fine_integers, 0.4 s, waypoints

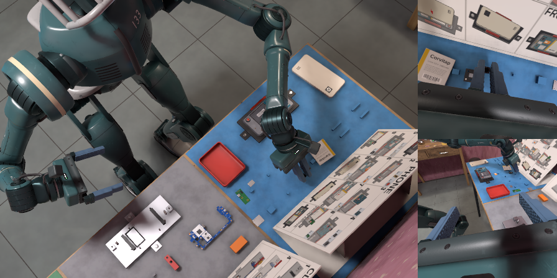R 288 -232 201, 34 88 -32, 94 -30 18, 110. L 631 127 36, 57 -3 -82, -6 -100 0, 11. Base. Camera 791 -321 1400, -29 24 -93, 73 68 -5
28752,-23216,20070,-16723,-13978,-13690,11000,63105,12700,3556,29773,-876,9402,1116,0,0,0

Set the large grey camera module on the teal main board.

28757,-23210,20058,-16723,-13982,-13692,11000,50904,22109,5360,29763,-873,9416,855,-2,0,0
